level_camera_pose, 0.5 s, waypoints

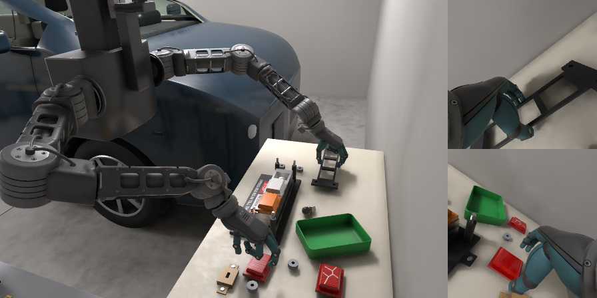R 42 596 595, 3 100 -3, 89 -4 -46, 73, tips 15 3 124, 24 90 125, 6 90 125, -10 40 66. L 368 631 1086, 2 100 3, -93 0 37, 53, tips 15 -12 125, 23 -80 125, 6 -80 126, -10 -43 56. Base. Camera 1517, -3 45 89, 100 6 0
R511649399503600497589496454073t500500500i500500500m500500500r500500500 L592658521502600503407500537053t500500500i500500500m500500500r500500500 B500500500

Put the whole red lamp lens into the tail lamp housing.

R513656401503600498589496455056t500508500i500497500m500497500r500500499 L592658521502600502407501537037t501482498i499508499m499510498 B499500500
